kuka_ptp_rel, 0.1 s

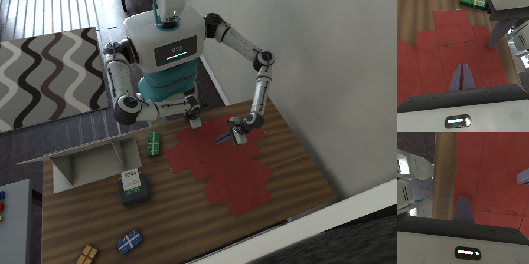R joints 92 15 -118 110 88 -57 13, 320 -5 32, -10 11 -99, 98 -16 -11, 0. L joints 79 27 -100 71 121 -69 -66, 466 57 54, -30 -46 -84, -95 21 23, 6. Torso joints 374. Base. Camera 876 -334 1042, -44 29 -85, 50 87 3

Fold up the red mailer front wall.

R: PTP_REL {A1 -0.62, A2 -0.16, A3 -0.42, A4 -0.51, A5 -0.57, A6 0.41, A7 -0.08}
L: PTP_REL {A1 -0.65, A2 -1.39, A3 -1.07, A4 -1.91, A5 0.65, A6 0.93, A7 -1.14}
L: GRIP(0.0)
